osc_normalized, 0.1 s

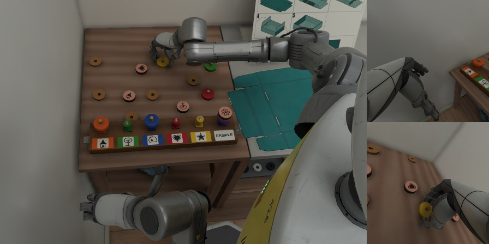R 596 -504 786, 0 0 -100, 99 -15 0, 41, tips 14 20 134, 26 78 136, 6 78 136, -11 43 71. L 409 46 926, 19 -29 -94, -86 -51 -2, 104, tips 9 10 133, 25 -112 135, 6 -113 135, -11 -113 131. Base. Camera 202 209 1718, 19 -48 -86, -88 -47 7

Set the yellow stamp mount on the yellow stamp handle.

[-0.006, 0.007, 0.029, 0.000, 0.000, 0.000, 0.52, 0.006, 0.033, -0.008, -0.006, -0.016, 0.000, 0.000, -0.016, 0.001, -0.002, -0.004, -0.016, 0.000, 0.000, 0.000, 0.000, 0.000, 0.000, -1.00, 0.000, 0.000, 0.000, 0.000, 0.000, 0.000, 0.000, 0.000, 0.000, 0.000, 0.000, 0.000, 0.000, 0.000, 0.000]
